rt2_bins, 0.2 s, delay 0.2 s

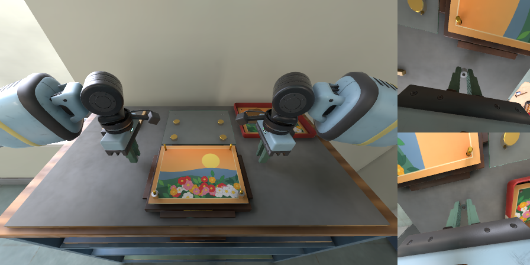R 482 -193 47, 0 -2 -100, 100 1 0, 15. L 482 195 49, -1 1 -100, -100 1 1, 15. Base. Head 0 44. Camera 219 0 402, 72 0 -69, 0 -100 0

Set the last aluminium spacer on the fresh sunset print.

0 136 154 145 128 128 128 231 136 102 144 128 128 128 231 128 128 128 128 128
